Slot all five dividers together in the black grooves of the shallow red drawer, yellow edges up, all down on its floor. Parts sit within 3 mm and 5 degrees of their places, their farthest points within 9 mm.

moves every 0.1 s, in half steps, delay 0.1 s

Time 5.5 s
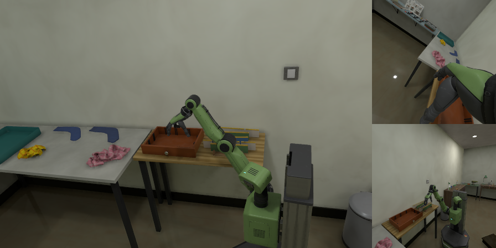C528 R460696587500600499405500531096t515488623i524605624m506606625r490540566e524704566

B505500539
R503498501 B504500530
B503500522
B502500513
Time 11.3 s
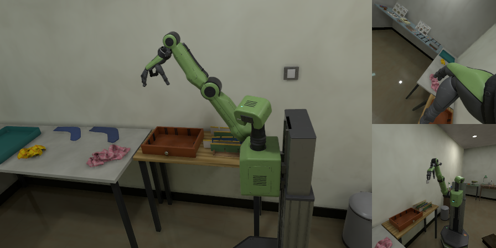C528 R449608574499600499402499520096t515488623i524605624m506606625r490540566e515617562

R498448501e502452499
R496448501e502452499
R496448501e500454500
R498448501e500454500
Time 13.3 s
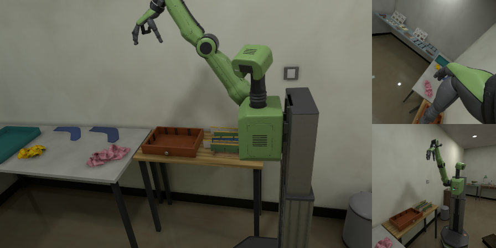C528 R449558574499600499402499520096t515488623i524605624m506606625r490540566e515567562

R498456501e500454500
R498466501e510450498
R500476500e510464498
R502484499e506482498
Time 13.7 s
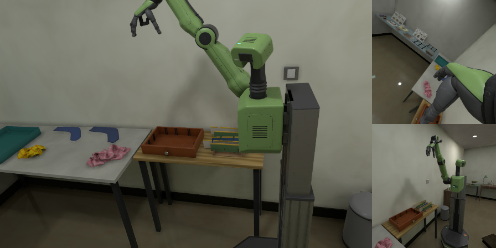C528 R449550574500600499402500519096t515488623i524605624m506606625r490540566e516558562

Re500494500
hold
hold
hold
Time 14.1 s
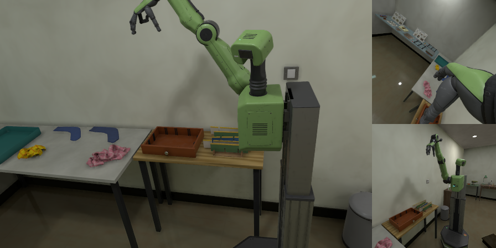C528 R449549574500600499402500519096t515488623i524605624m506606625r490540566e516557562

hold
R488512519498502501500t500505501i500491501m500494500e471522515
R474526540t500512501i500485501m500488500e459534528
R458546565496504500500i500486500m500488500e450548542
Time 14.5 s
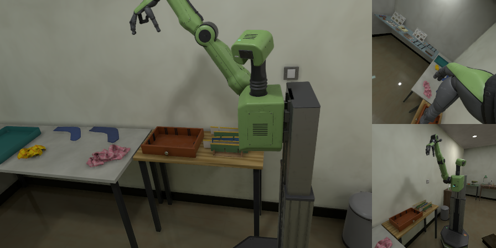C528 R447551577499600498402500520091t515493624i524597626m506601625r490540566e511561565

R455556579496506500500t500513500i500489500m500488500
R457564584496508500500t500513500i500488500m500488500
R463568582498510501500t500514500i500487500m500488500
R466572581498510501500t500513500i500488500m500488500
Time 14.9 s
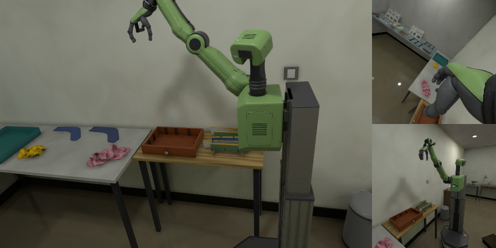C528 R438563594499600495403501526059t515509624i524581625m506585625r490540566e502572574

R469576582500512500500t500511500i500488500m500488500
R475580582500512500500t500510500i500488500m500488500
R481582580502512499500t500509500i500488500m500488500
R488584575504514499500t500509500i500495500m500488500
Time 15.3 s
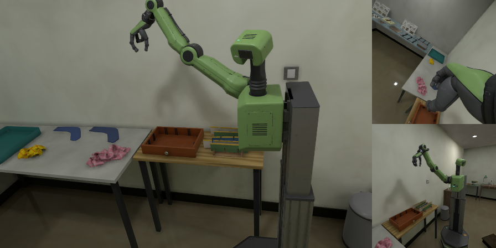C528 R432579610499600496406501534031t515522624i524566626m506570625r490540566e495587584

R492586571504516499500t500510500i500495500m500495500
R498592569506516498500t500503500m500495500
R504594567507518497500t500504500
R511598564507518497500i500498499m500498499
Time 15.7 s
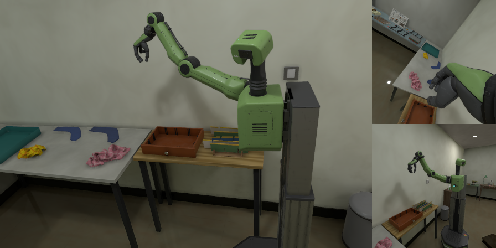C528 R431598625500600499410500544018t515529624i524561626m506563626r490540566e490606592

R516598560509518496500t501508498i499496499m500496498r500500498
R522598554509518496500t500501500i500499500m500499500r500500499
R528598547509520496500t500504499i500498500m500497500
R536602544509522496500t499497501i501502501m500502501r500500501
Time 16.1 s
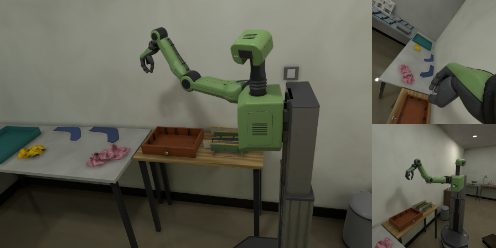C528 R435618637502600506417499556012t516533624i523559625m506560625r490540565e492627600

R541602540511522494500t499499500i500502500m500501500
R545602534511522494500
R550600530511522494500
R555600526510522492500
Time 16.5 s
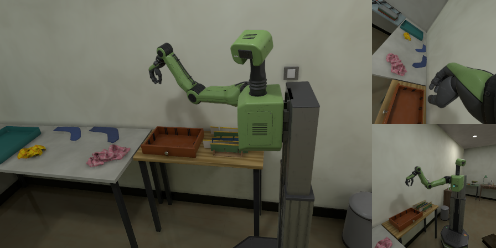C528 R444639644507599513427497568014t515532624i523561625m506561625r490540566e500649606

R558596523510522492500
R561596520510522492500
R564594517510522492500
R566592516507524491500
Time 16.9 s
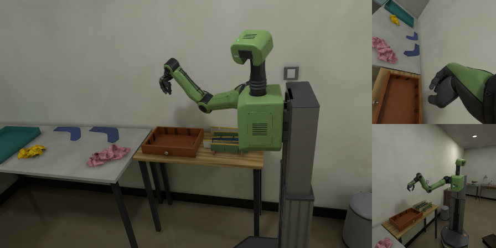C528 R456659649515597518438495578014t515532624i523561625m506561625r490540566e513665610

R567590513507524491500
R571590512507522491500
R573588511509522490500
R574586511507522491500
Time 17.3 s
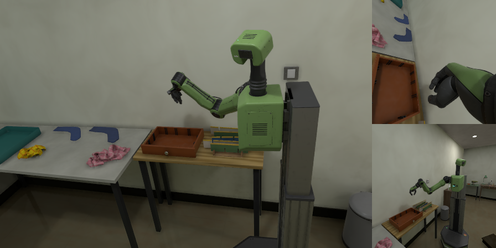C528 R471677652523595521451493587014t515532624i523561625m506561625r490540566e530676614

R576586508507524491500
R577586505505524490500
R577584505505524490500
R579582505505524490500
